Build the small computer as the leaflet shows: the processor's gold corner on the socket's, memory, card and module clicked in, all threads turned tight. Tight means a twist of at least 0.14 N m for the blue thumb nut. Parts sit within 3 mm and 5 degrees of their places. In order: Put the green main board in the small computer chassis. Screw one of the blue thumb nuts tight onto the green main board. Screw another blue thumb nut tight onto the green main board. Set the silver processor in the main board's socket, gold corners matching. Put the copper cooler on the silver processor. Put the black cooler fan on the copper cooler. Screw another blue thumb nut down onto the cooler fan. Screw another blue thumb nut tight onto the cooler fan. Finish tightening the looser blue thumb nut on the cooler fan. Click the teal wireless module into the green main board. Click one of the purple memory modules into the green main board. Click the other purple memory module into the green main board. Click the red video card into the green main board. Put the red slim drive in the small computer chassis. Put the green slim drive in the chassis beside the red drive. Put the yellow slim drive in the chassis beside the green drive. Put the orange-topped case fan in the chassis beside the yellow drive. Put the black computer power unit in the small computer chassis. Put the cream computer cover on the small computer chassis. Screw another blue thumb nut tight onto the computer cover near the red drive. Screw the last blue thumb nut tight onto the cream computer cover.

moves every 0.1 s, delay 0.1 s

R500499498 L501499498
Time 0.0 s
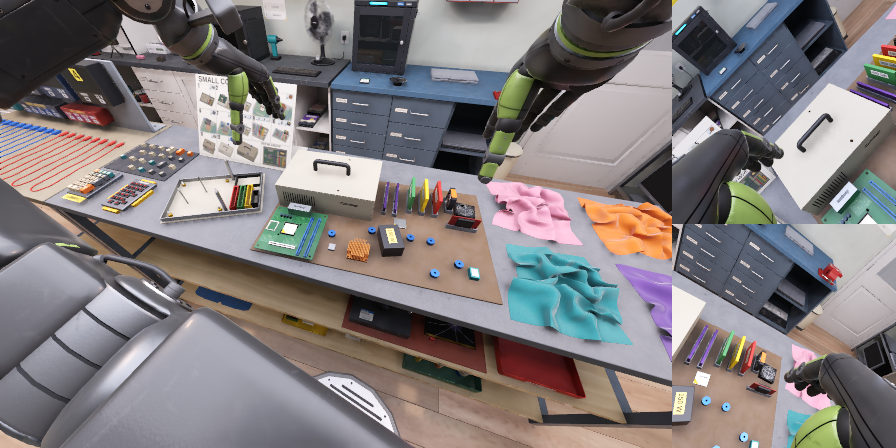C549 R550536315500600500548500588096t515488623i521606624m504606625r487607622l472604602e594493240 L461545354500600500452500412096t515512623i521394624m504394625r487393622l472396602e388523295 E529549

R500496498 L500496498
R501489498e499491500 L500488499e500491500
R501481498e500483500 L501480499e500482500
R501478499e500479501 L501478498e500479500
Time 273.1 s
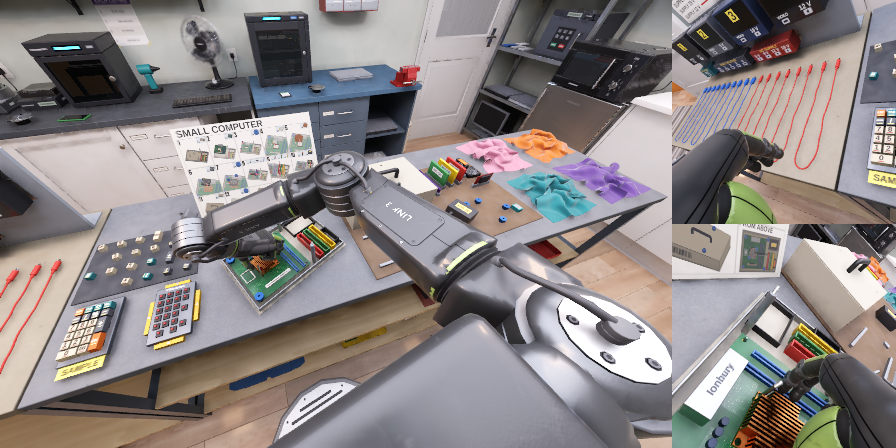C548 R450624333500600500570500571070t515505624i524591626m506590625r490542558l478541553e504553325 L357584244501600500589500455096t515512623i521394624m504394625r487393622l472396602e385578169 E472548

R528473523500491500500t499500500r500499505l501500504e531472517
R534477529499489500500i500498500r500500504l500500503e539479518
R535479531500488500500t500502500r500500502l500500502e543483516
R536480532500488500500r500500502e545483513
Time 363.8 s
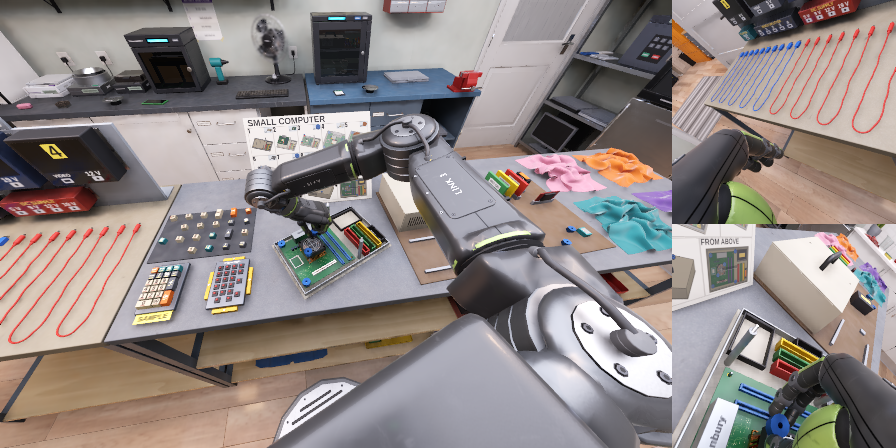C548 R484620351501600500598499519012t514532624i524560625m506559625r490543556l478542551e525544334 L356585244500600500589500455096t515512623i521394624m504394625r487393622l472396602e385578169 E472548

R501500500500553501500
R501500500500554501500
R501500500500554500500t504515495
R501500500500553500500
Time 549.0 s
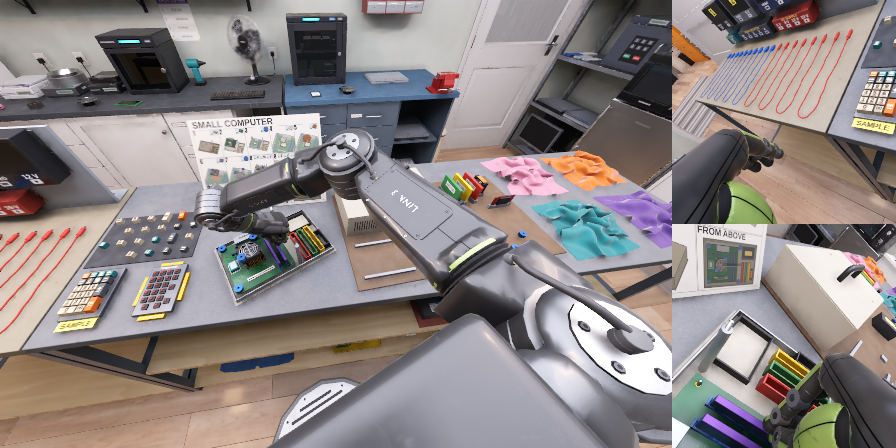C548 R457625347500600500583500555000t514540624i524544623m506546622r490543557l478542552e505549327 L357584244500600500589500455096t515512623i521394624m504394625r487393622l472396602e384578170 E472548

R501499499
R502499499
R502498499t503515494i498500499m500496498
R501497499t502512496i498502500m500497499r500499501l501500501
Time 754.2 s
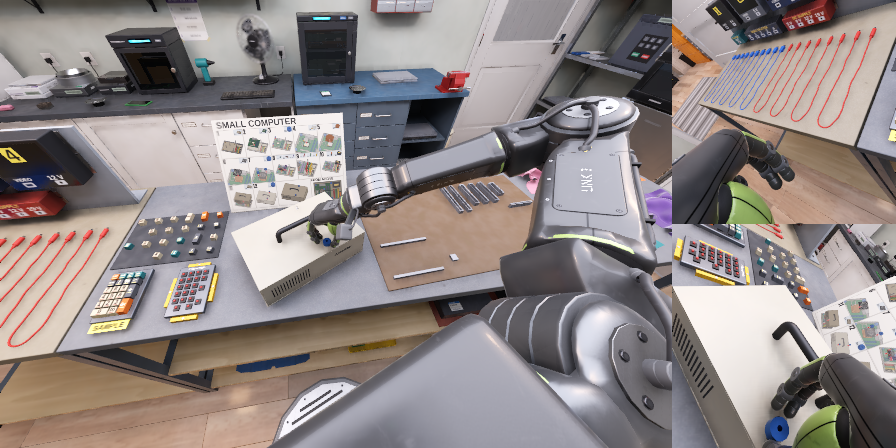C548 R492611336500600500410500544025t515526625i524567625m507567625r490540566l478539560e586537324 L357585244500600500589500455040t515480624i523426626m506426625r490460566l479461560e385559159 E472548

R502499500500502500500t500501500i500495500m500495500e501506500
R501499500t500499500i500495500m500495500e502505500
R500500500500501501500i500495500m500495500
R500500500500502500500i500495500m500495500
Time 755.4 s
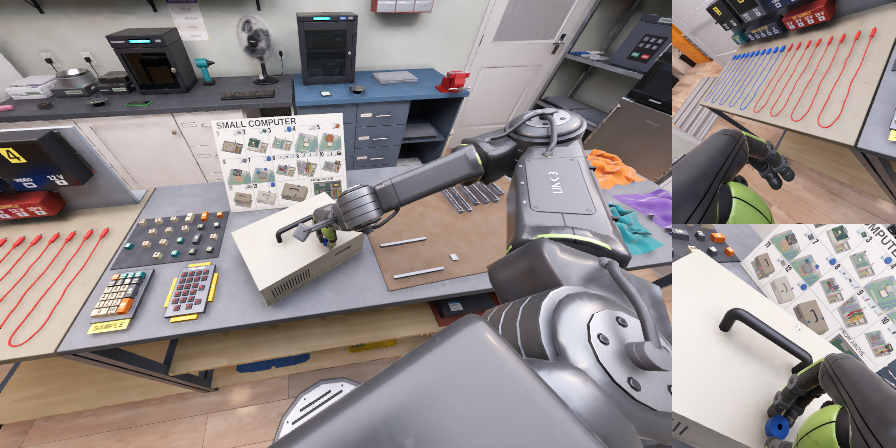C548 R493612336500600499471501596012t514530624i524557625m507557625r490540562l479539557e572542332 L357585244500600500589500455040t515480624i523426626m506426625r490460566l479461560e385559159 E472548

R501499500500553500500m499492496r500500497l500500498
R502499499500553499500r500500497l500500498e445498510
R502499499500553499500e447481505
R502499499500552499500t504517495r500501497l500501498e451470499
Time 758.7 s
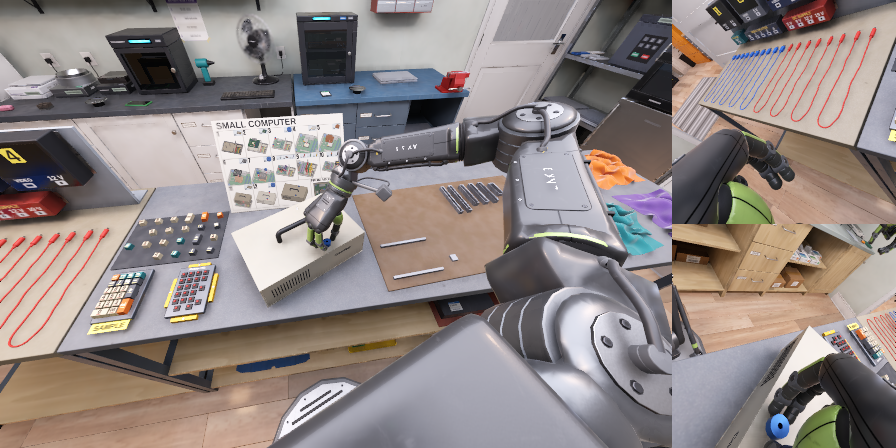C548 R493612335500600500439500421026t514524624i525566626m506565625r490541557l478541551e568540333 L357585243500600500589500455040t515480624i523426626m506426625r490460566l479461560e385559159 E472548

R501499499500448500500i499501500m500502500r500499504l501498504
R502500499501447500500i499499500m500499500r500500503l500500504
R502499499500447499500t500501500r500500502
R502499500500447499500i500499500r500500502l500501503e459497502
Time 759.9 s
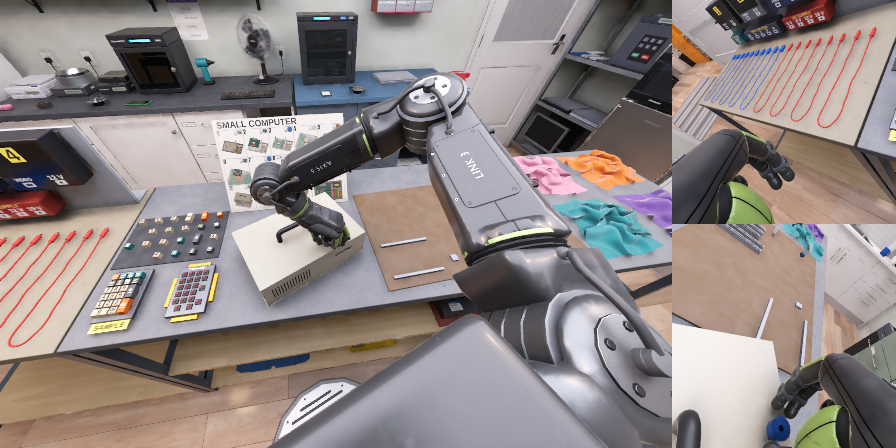C548 R494612336500600500598500521027t515525624i524568625m506568625r490540566l478540560e536530334 L357585243500600500589500455040t515480624i523426626m506426625r490460566l479461560e385559159 E472548

R502499501500447500500
R501499500500448500500
R500499500500447500500
R500499500500449500500
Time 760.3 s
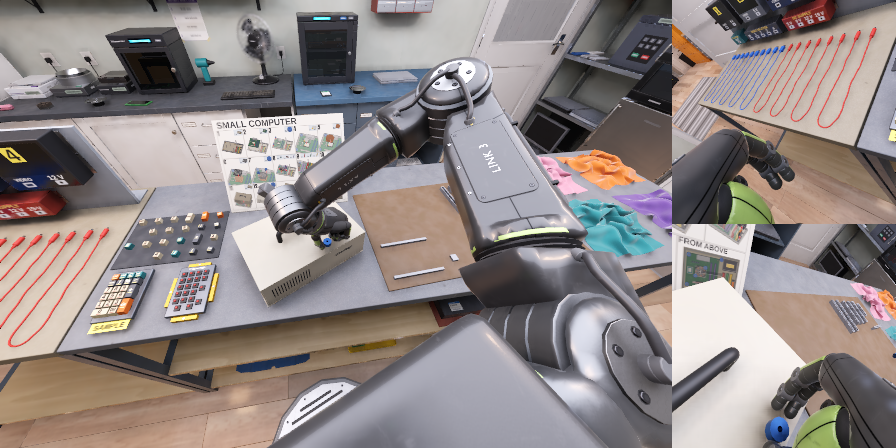C548 R493612336500600499552500586027t515525624i524568625m506568625r490540566l478540560e545526334 L357585244500600500589500455040t515480624i523426626m506426625r490460566l479461560e385559159 E472548

R501500499500448500500e550506498
R501500499500447501500e562520495
R501499500500447501500e566525489
R501499500500449501500
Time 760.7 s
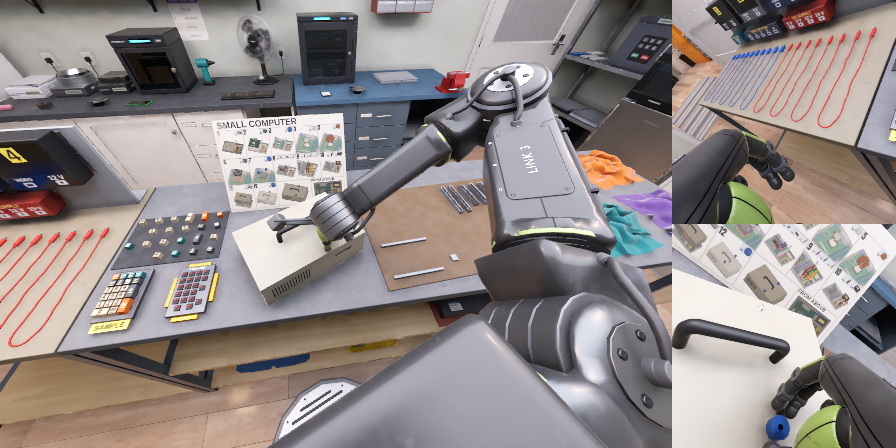C548 R493612336501600499474501597027t515525624i524568625m506568625r490540566l478540560e570532331 L357585244500600500589500455040t515480624i523426626m506426625r490460566l479461560e385559159 E472548

R501499500500450501500
R500499500500456501500e533508485
R500499500499464501500e524513489
R500499501499477501500
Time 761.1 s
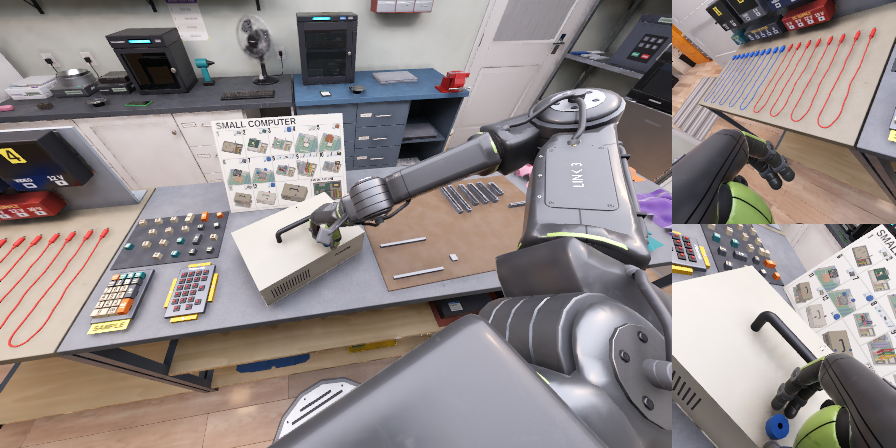C548 R492612336501600500417501556027t515525624i524568625m506568625r490540566l478540560e585536325 L357585244500600500589500455040t515480624i523426626m506426625r490460566l479461560e385559159 E472548

R501499501500491501500
hold
hold
Rt500502500i500497500m500498500
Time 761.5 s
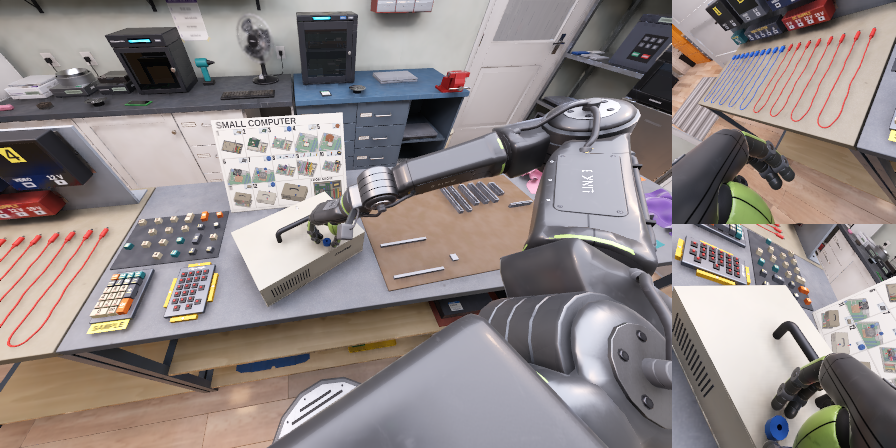C548 R492611336500600500410501543027t515525624i524568625m506568625r490540566l478540560e586536324 L357584244500600500589500455040t515480624i523426626m506426625r490460566l479461560e385559159 E472548

R501499500500501500500t500505500i500495500m500496500e502505500
R501499500500502500500i500495500m500496500e503508500
R502500500500502500500t500505500i500495500m500496500e502506500
Rt500499500i500495500m500496500
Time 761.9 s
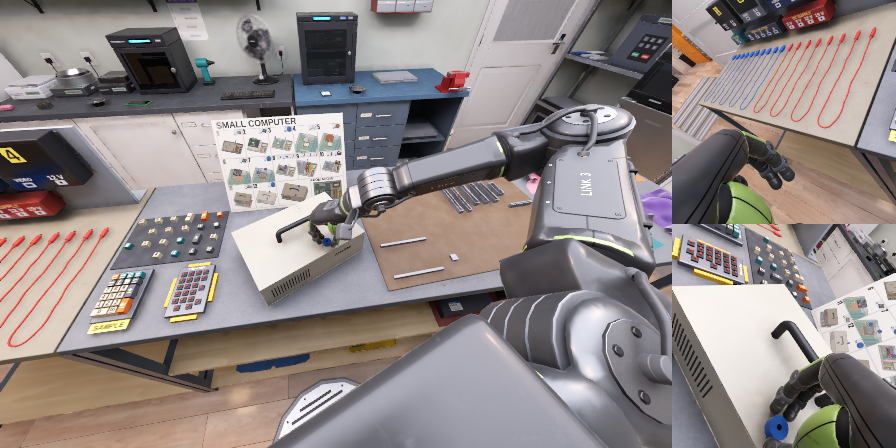C548 R493612336500600499411501545019t515529625i524562626m506564625r490540566l478540560e587539324 L357585244500600500589500455040t515480624i523426626m506426625r490460566l479461560e385559159 E472548

R501499500500502500500i500495500m500496500
Ri500499499m500495500
R501500499500503500500i500500499m500495500
R501500499500514500500m500495500
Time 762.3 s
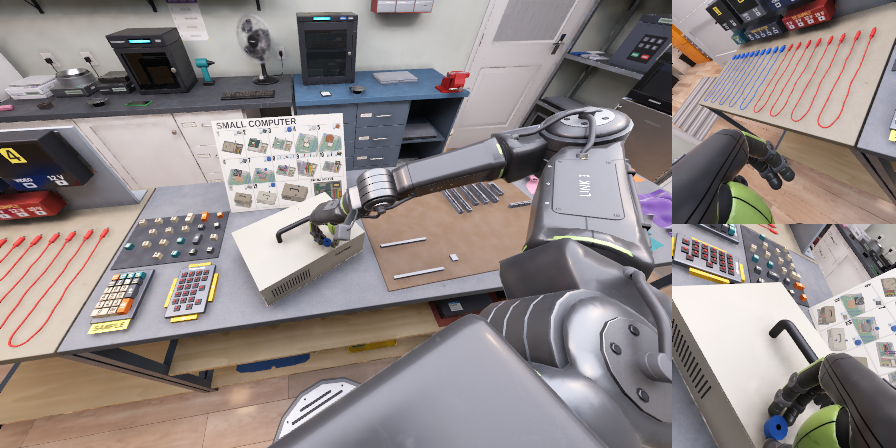C548 R493612336501600499412501548017t515527625i524561625m506558625r490540566l478540560e587539324 L357585244500600500589500455040t515480624i523426626m506426625r490460566l479461560e385559159 E472548

R501499499500527500500m500498500
R502499500500540500500t501507499i499498500m500498499l501500499
R502499500500549500500t501514497i499495499m500495497r500500498l501500498
R501499499501552500500t502519494i498492497m500492495r500500497l501500497
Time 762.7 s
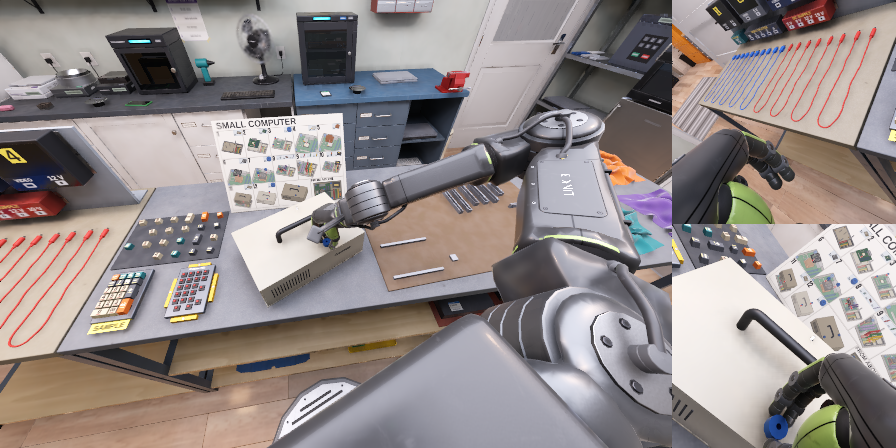C548 R493612336500600499452501588014t514529624i524560625m506558625r490540565l479540559e577542329 L357585244500600500589500455040t515480624i523426626m506426625r490460566l479461560e385559159 E472548

R501499499501553500500t503517495r500500497
R501499500500553500500t503517495i499491497m499492497r500500497l500500497
R501499500500552499500r500500497e446500510
R501498500500552499500r500500497l500500498e447482505
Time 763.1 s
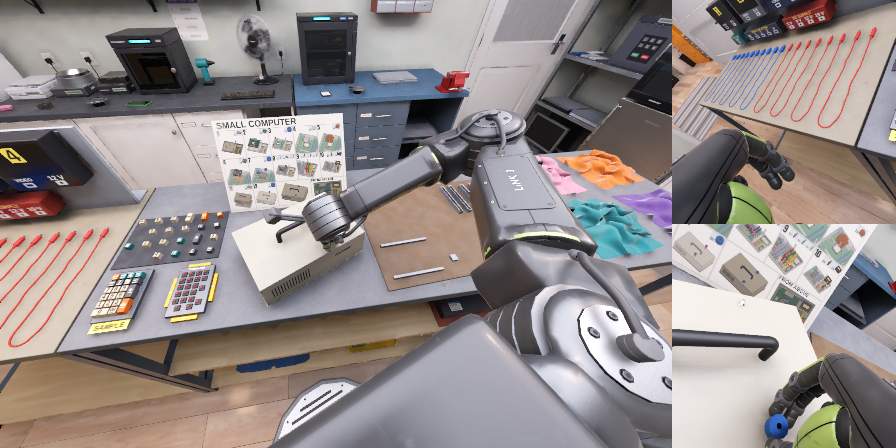C548 R493612336499600499530501595012t513530624i524558625m506556625r490540561l479540555e555543336 L357585244500600500589500455040t515480624i523426626m506426625r490460566l479461560e385559159 E472548

R501498500500553499500t505518495r500500497l500501498e449469499
R502498500500554499500e457473496
R502498500500554499500r500501498l500501498e468481495
R502498500500553500500e479494497
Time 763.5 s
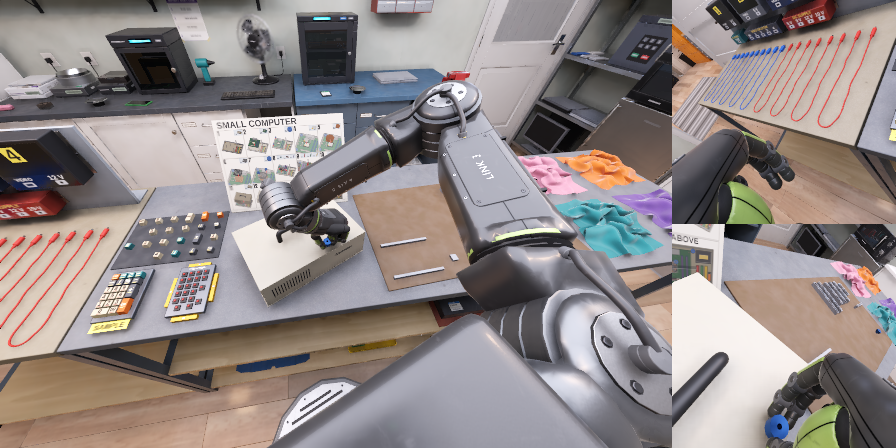C548 R494612336500600500589500545012t513530624i524558625m505556625r490540558l478541553e538533335 L357585244500600500589500455040t515480624i523426626m506426625r490460566l479461560e385559159 E472548

R502498500500554500500
R501498500500553500500r500501499l500501498
R501498500500553500500e503509502
R502498500500553501500
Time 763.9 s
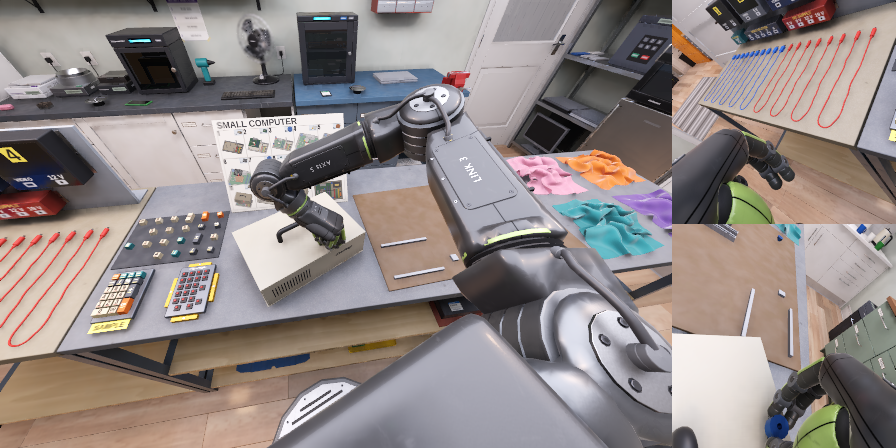C548 R494612335501600500594499466012t513530624i524558625m505556625r490541557l478542551e536537335 L357585244500600500589500455040t515480624i523426626m506426625r490460566l479461560e385559159 E472548

R502499500500554501500t506518494r499501499
R501498500499553501500e520505502
R501498500499553501500
R502498500500553501500
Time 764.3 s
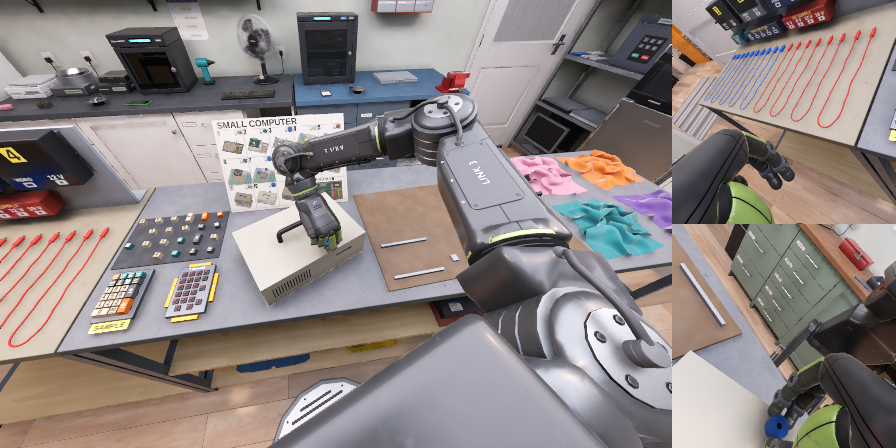C548 R493612335501600500541499409012t514530624i525559625m505556625r490542556l478542551e545539336 L357585243500600500589500455040t515480624i523426626m506426625r490460566l479461560e385559159 E472548

R502498500500553501500
R502498500500553501500
R502498500500554501500t506517495i497491497r500501499
R502498500500554501500
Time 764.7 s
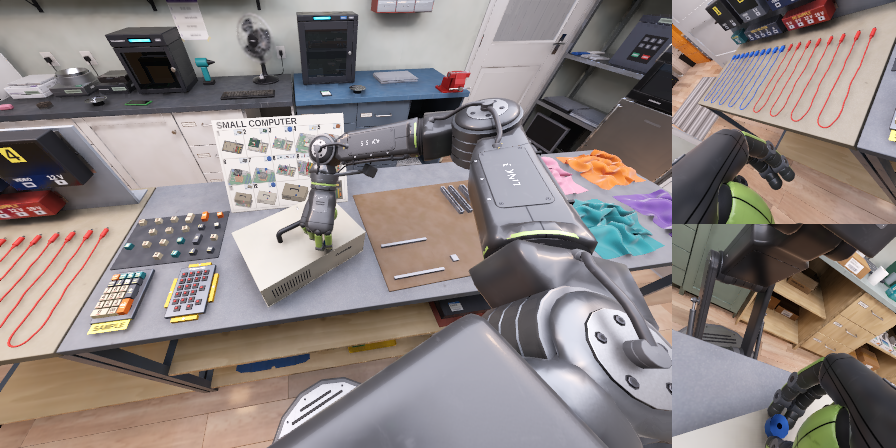C548 R493612335501600500462501407012t514530624i524559625m505556625r490542556l478542551e564540334 L357585243500600500589500455040t515480624i523426626m506426625r490460566l479461560e385559158 E472548

R502498500500553501500
R502498500500547501500
R502498500500538501500
R501498500500522502500
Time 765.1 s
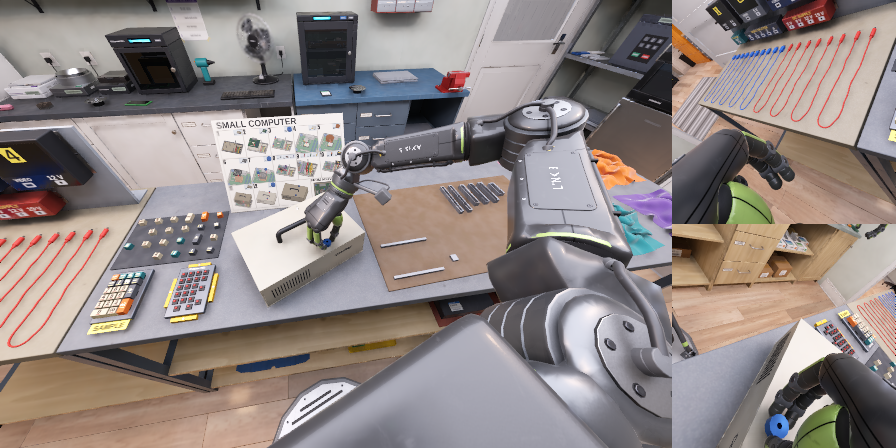C548 R493612335501600499412501453012t515531624i523559625m505556625r490543556l478542551e578538328 L357585243500600500589500455040t515480624i523426626m506426625r490460566l479461560e385559158 E472548

hold
hold
R501498499t503513496i499492497m500495497
R501498499500497500500t501504499i500497499m500498499
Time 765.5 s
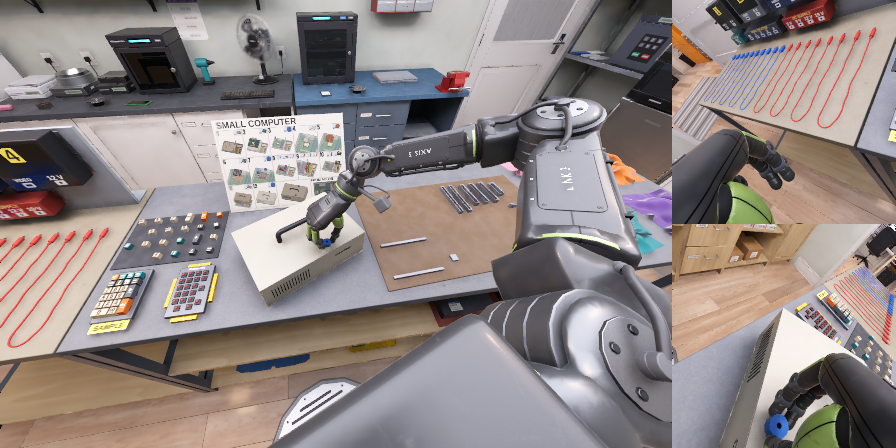C548 R493612335500600499409500458012t515530624i523559625m505556625r490543556l478542551e580537328 L357585243500600500589500455040t515480624i523426626m506426625r490460566l479461560e385559158 E472548

R501498498500486500500t500499500i500501500m500501500
R502498498500473500500t500497500i499503500m500503500
R502499498500460500500t500495500i500505500m500505500
R501499499500451500500t500494500i500508500m500511500r500500503l500498504
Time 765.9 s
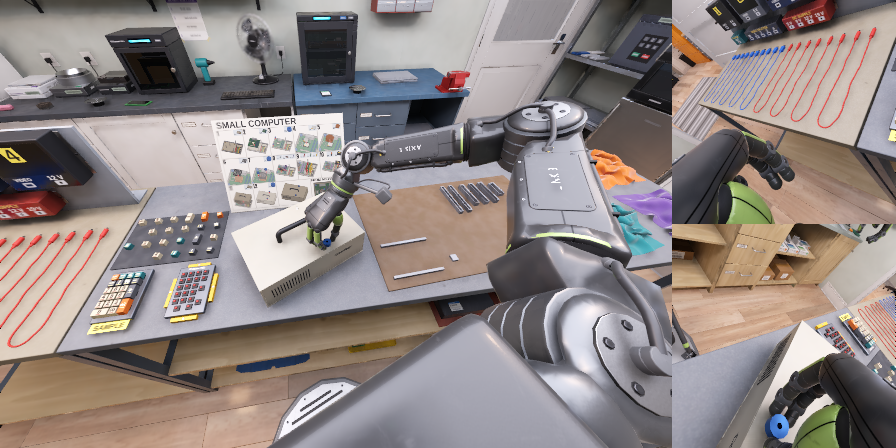C548 R493612335501600500432500427019t515527624i523563625m505560625r490543556l478542551e572540331 L357585243500600500589500455040t515480624i523426626m506426625r490460566l479461560e385559159 E472548

R501499499500448500500t500498500i500506500m501511499r500499503l500499503
R501499499500447500500t500501500i500503500m501507500r500498507l501498506e453501511
R501499499500447500500m501501500r500499503l501499502
R502499500500447500500i500499500m500498500r500500502l500500502
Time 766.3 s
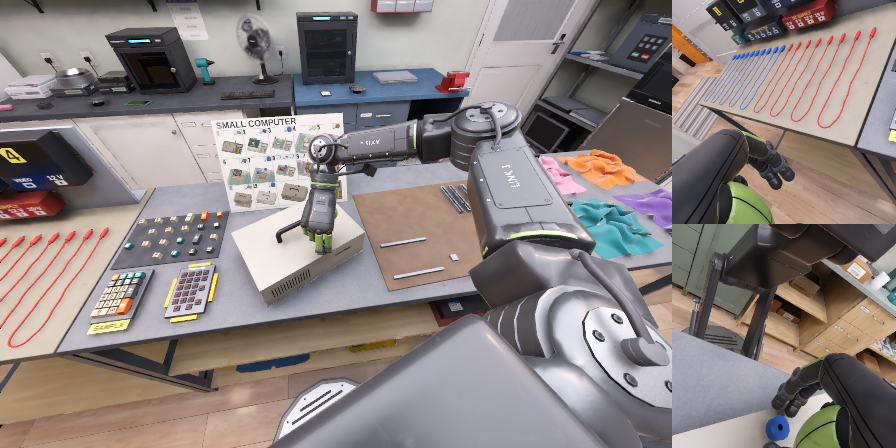C548 R493612335500600500505500400029t515525624i524568625m506570625r490541562l478539556e554541336 L357585243500600500589500455040t515480624i523426626m506426625r490460566l479461560e385559159 E472548

R502499500500447500500m500498500r500500502l500500502
R502499500501447500500e465494500
R502499500501447500500r500500502
R502499501501448500500r500500502l501500502
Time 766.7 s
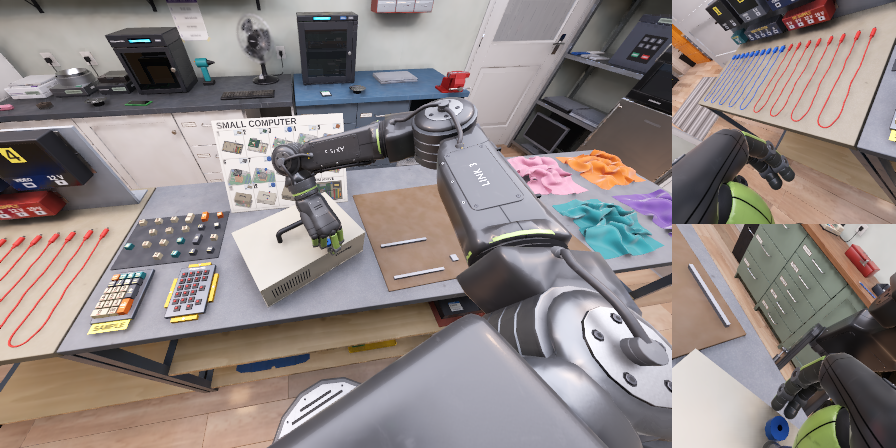C548 R494612335500600499576500435027t515526624i523568625m506568625r490541564l478539558e540540336 L357585243500600500589500455040t515480624i523426626m506426625r490460566l479461560e385559159 E472548

R502499501501447500500r500500502e481484496
R501499501501447499500e484476494
R501499500500447499500r500499501
R502499500500448500500
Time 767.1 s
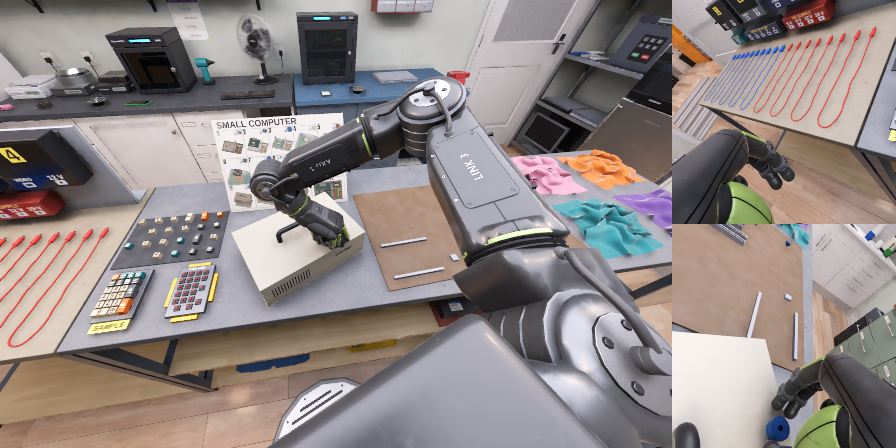C548 R494612336500600500599500511027t515526624i523568625m506568625r490541566l479539559e535532334 L357585243500600500589500455040t515480624i523426626m506426625r490460566l479461560e385559159 E472548

R502499501500447500500
R501499501500448500500
R501500500500448500500
R500499500500448500500
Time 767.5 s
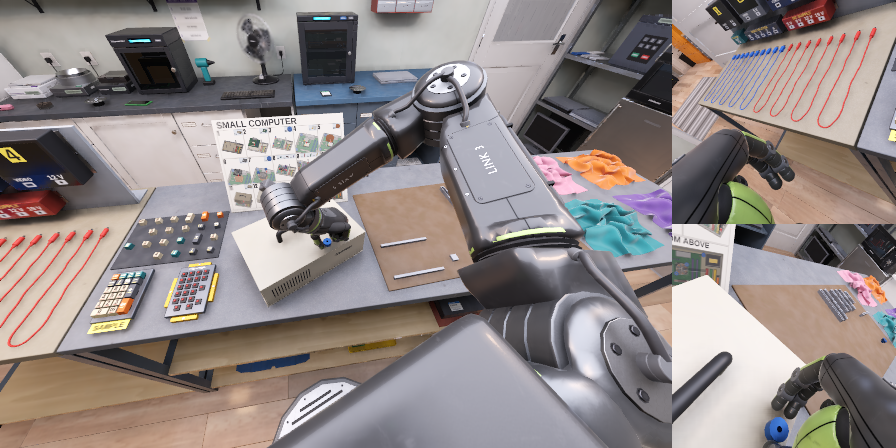C548 R494612336500600500561500579027t515526624i523568625m506568625r490540566l479539559e542528334 L357585244500600500589500455040t515480624i523426626m506426625r490460566l479461560e385559159 E472548

R500499500500447500500
R501499500500448501500e548504496
R501499499500448501500e558515494
R501499499500449501500e563523490
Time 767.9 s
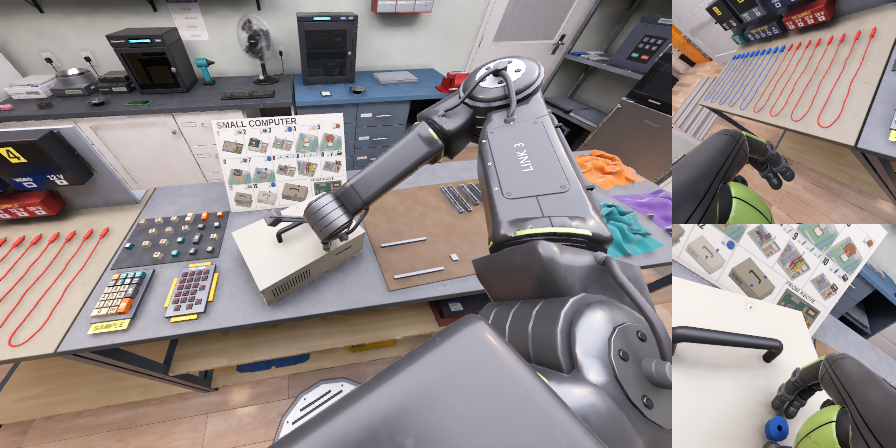C548 R493612336500600499484501599027t515526624i523568625m506568625r490540566l479539559e563529332 L357585244500600500589500455040t515480624i523426626m506426625r490460566l479461560e385559159 E472548

R500499500500451501500
R501499501500451501500
R500499500500455501500e538511483
R500499500500462501500e526515488
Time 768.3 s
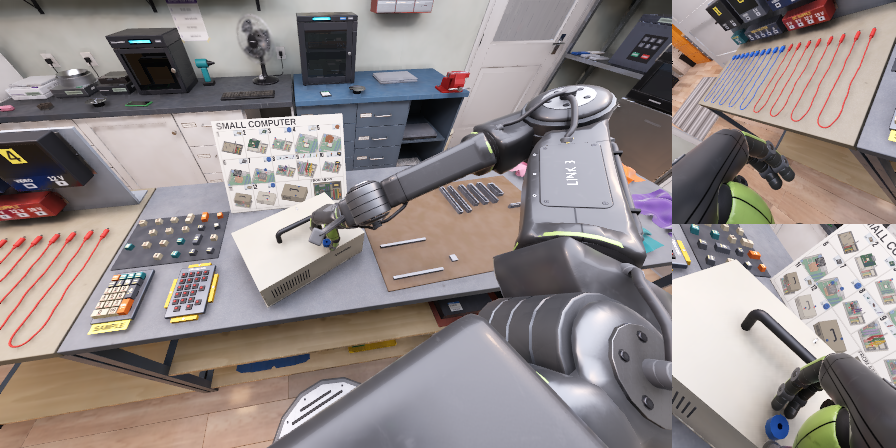C548 R492612335501600500422501562027t515526624i523568625m506568625r490540566l479539559e582535326 L357585243500600500589500455040t515480624i523426626m506426625r490460566l479461560e385559159 E472548

R501499500499475501500
hold
hold
R500500501500500500500
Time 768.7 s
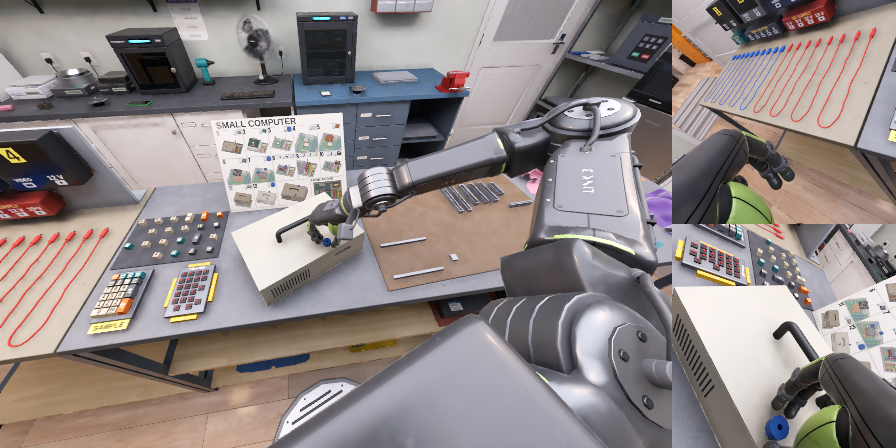C548 R492611335500600499410500543027t515526624i523568625m506568625r490540566l479539559e586536324 L357585244500600500589500455040t515480624i523426626m506426625r490460566l479461560e385559159 E472548

R501499500
hold
hold
hold
R501499500500501500500t500505500i500495500m500495500e502505500
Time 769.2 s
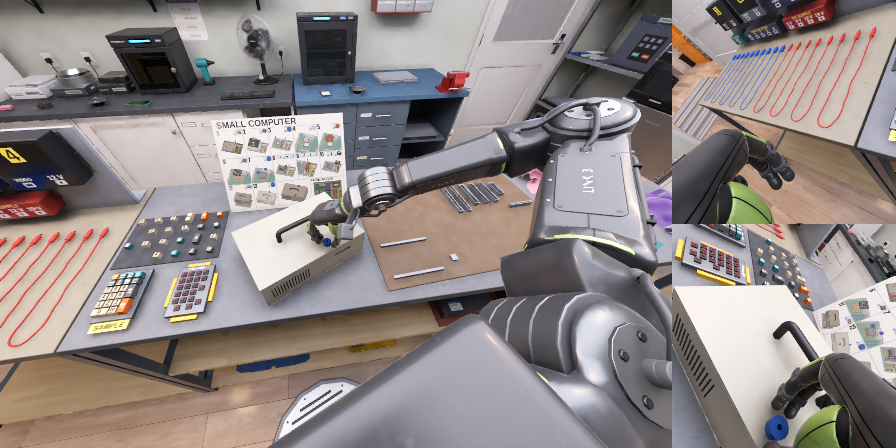C548 R492611336500600499410501543027t515526624i523568625m506568625r490540566l479539559e586536324 L357585244500600500589500455040t515480624i523426626m506426625r490460566l479461560e385559159 E472548

Re502508500
R501500500500501500500t500505500i500494500m500495500
R501499500500502500500t500499500i500494500m500495500
Rt500499500i500494500m500495500
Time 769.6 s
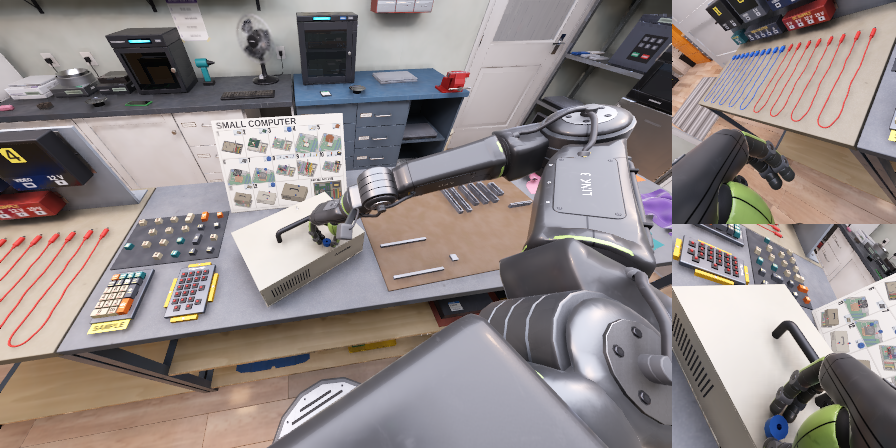C548 R493612336500600499411501545018t515529625i523562626m506563625r490540566l479539559e586538324 L357585244500600500589500455040t515480624i523426626m506426625r490460566l479461560e385559159 E472548

R500499499500501501500i500496500m500495500
R501500499500502500500i500500499m500495500
R502500499500504500500m500497500
R502500499500514500500t501509498i499494498m500498498
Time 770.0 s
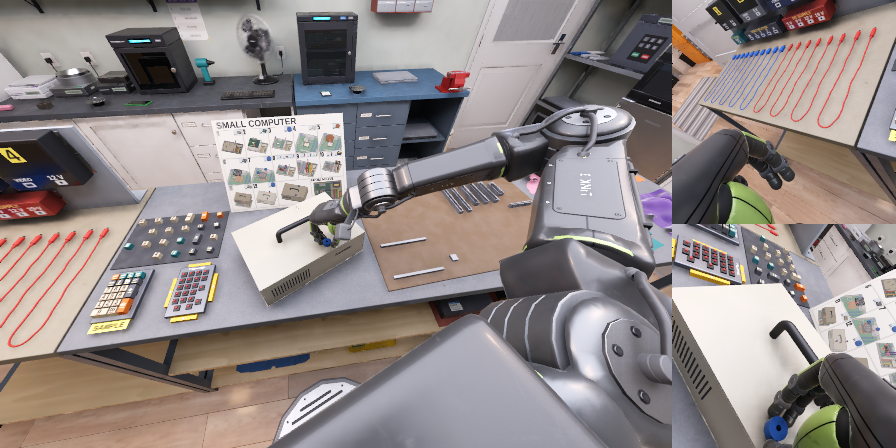C548 R492612336500600499412501548017t515527625i524559626m506558626r490540566l479539559e586539324 L357585243500600500589500455040t515480624i523426626m506426625r490460566l479461560e385559159 E472548

R502500499500527500500t501515496i499491498m500495497r500500497l500500497e493511506
R502500499500540500500t502520494i498489497m499492495
R502499500500548500500t503518495m499491496r500500497
R501499500500552500500r500500497l501501498
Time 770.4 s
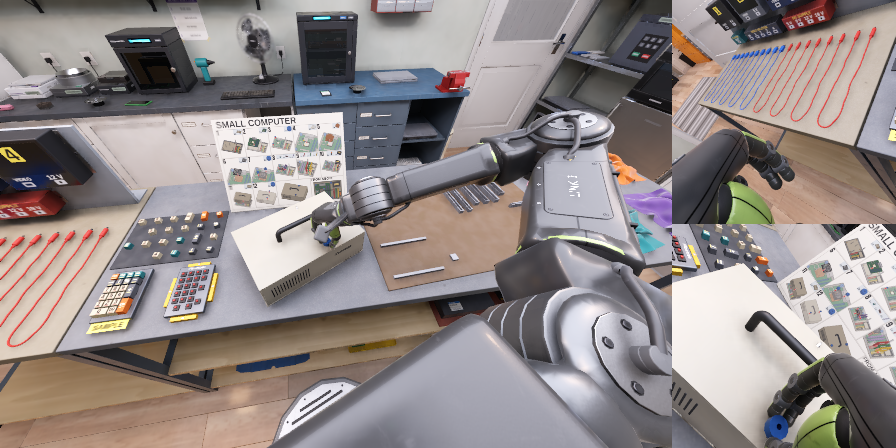C548 R493611336500600499444501583013t514530624i524558626m506558625r490540563l479539557e578542329 L357584244500600500589500455040t515480624i523426626m506426625r490460566l479461560e385559159 E472548

R501499500501553499500l501501498
R501499499501553499500r500500497l501501498
R501499499500553499500m500493497r500501497l500500498e446498511
R501499499500553499500e448481506
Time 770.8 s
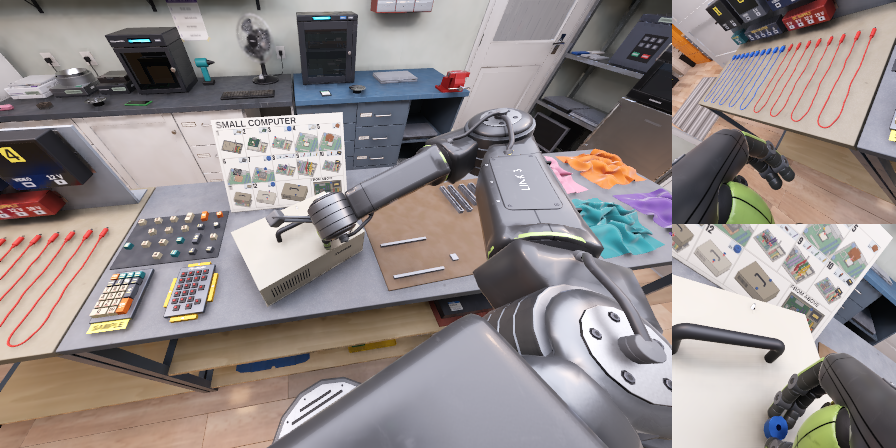C548 R493611336499600500520501598013t513529624i524558626m505557625r490540560l479541554e555543336 L357584244500600500589500455040t515480624i523426626m506426625r490460566l479461560e385558159 E472548

R502499499500553499500t504518495r500501497l500500498e449468499
R502499499500553499500e456469495
R502499500500553500500e469482495
R501499500500554500500r500501499l500501499e479495497
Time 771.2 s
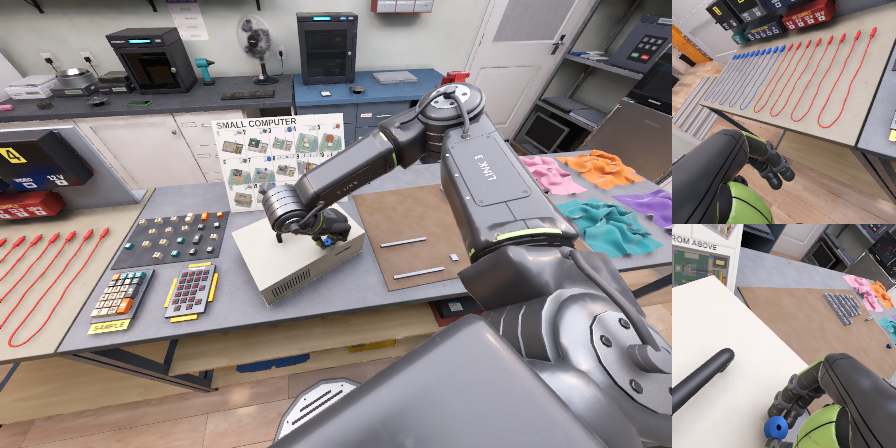C548 R494612336500600500585500553013t514529624i524558626m506557625r490541557l479541552e538533335 L357585244500600500589500455040t515480624i523426626m506426625r490460566l479461560e385559159 E472548

R501499500499553500500
R501499500499553500500
R501499500500553501500t505518495r499501499
R501499500500553501500
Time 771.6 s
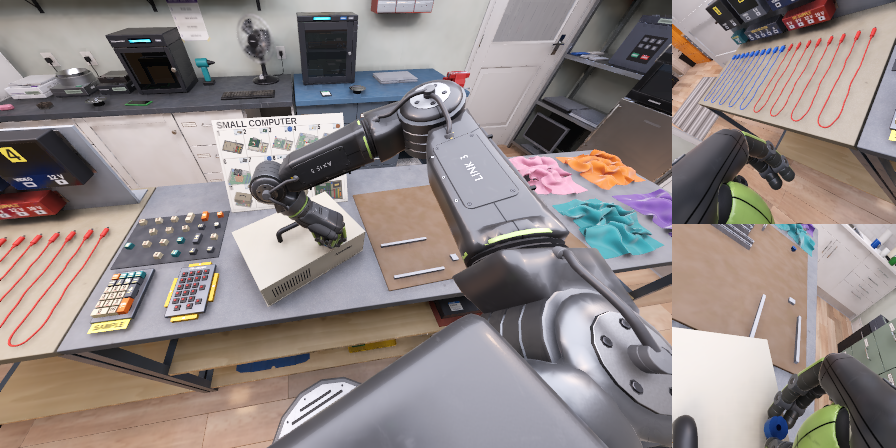C548 R494612335501600500597499475013t513529624i524558626m506557625r490542556l478542551e536536336 L357585244500600500589500455040t515480624i523426626m506426625r490460566l479461560e385559159 E472548

R501499500500552501500
R501499500500553501500e521504502
R501499500500554501500
R501499501500553501500
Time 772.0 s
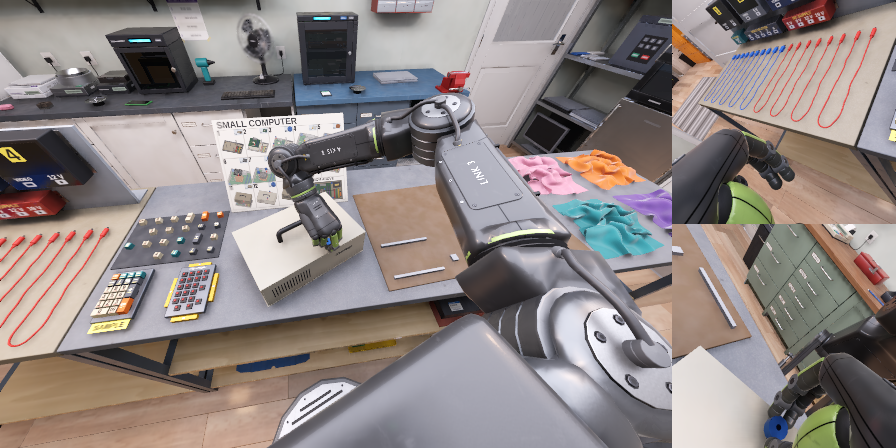C548 R494612335501600500550500413013t514529624i524558626m506557625r490542556l478542551e546539336 L357585243500600500589500455040t515480624i523426626m506426625r490460566l479461560e385559159 E472548

R501499501500553501500
R501499501500554501500
R502499501500553501500
R502499501500554501500i498489496r500501500
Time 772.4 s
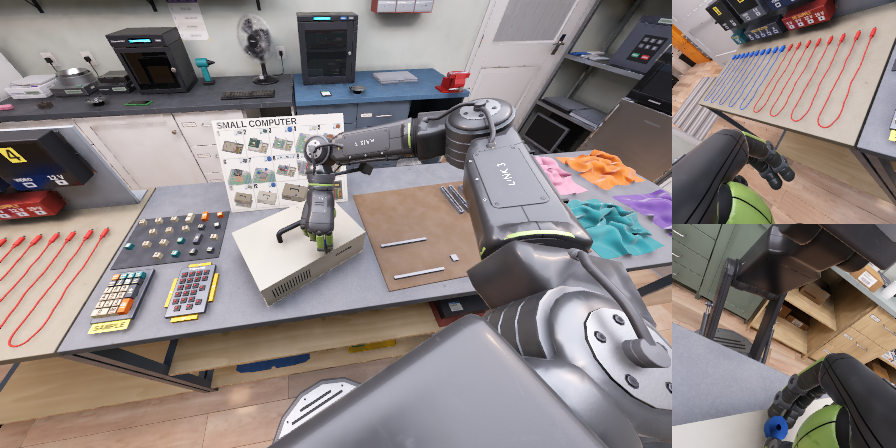C548 R493612335502600500472501404013t514529624i524558626m506557625r490542556l478542551e563540334 L357585243500600500589500455040t515480624i523426626m506426625r490460566l479461560e385559159 E472548

R502499501500553502500
R502499501500547502500
R502498501500537501500
R502498500500522501500
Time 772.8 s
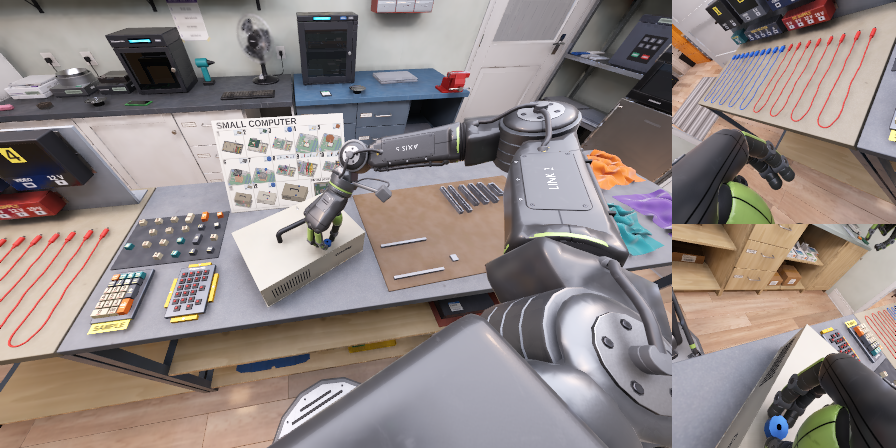C548 R493612335501600499415500447013t514530624i524558626m506558625r490543556l478542551e578538329 L357585243500600500589500455040t515480624i523426626m506426625r490460566l479461560e385559159 E472548

hold
hold
hold
Rt504513496i498491497m500494497
